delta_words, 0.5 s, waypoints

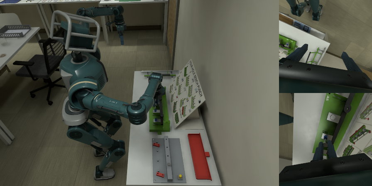R 68 881 863, 0 100 0, 88 0 48, 15. L -162 651 1318, 0 100 0, -19 0 98, 110. Base. Camera 1007, -3 67 74, 100 4 0

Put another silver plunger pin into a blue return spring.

R down 10 close 5 L right 0 B500500500
